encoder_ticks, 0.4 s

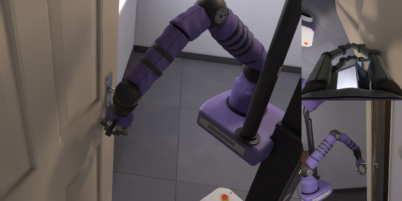R joints -78 44 8 90 -38 59 74, 241 507 893, 44 -15 -89, 77 56 29, 0, tips 18 -8 146, 18 5 146, -18 7 146, -18 -6 146. Torso joints 523. Camera -464 1006 1640, 60 -55 -58, -63 -77 9
1166,2546,2134,3069,1613,2724,2892,0,18,-8,146,18,5,146,-18,7,146,-18,-6,146,523

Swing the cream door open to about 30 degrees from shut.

1076,2517,2140,3141,1666,2756,3050,0,18,-6,145,18,2,144,-18,4,144,-18,-3,145,523
